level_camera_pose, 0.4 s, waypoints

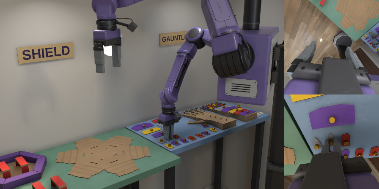R 120 671 1530, 0 100 0, 80 0 60, 14. L -116 220 1091, 0 100 0, 44 0 90, 94. Base. Camera 687, 0 28 96, 100 2 0
R530668632500600500580500560014 L471555523500600500544500590094 B500500500

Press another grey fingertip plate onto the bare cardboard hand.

R531660636500600500579500561010
